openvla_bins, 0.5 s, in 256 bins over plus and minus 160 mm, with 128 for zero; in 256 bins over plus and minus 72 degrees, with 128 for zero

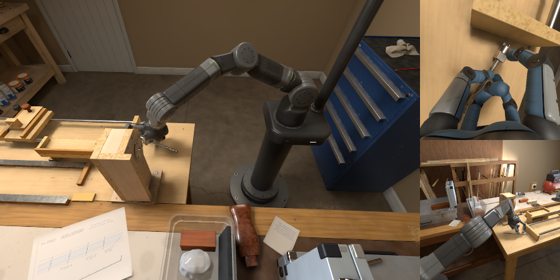R -248 0 867, -36 42 83, 53 -65 55, 3, tips 0 0 140, 50 0 147, 0 19 149, 20 0 94. Camera 1560, 1 -65 -76

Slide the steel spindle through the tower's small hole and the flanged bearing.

128 128 128 128 128 128 34 128 118 132 128 128 128 128 132 128 128 128 128
